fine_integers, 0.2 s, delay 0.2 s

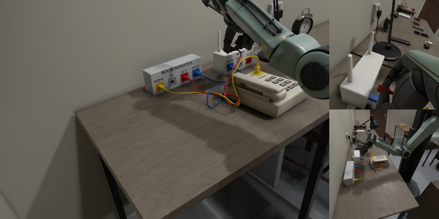R 68 -645 863, 8 -32 -94, -98 -22 -1, 0, tips 22 42 127, 25 68 131, 8 54 75, -14 52 67. Base. Camera 542 133 1172, -20 -84 -51, -95 29 -11
6792,-64523,86342,22678,-18227,3984,0,2242,4197,12707,2460,6771,13064,842,5394,7522,-1382,5236,6728,0,0,0

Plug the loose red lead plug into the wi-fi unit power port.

-816,-65916,83815,21809,-18379,4590,0,2448,5655,12062,2790,5226,12130,841,5397,7513,-1380,5181,6704,3,0,2
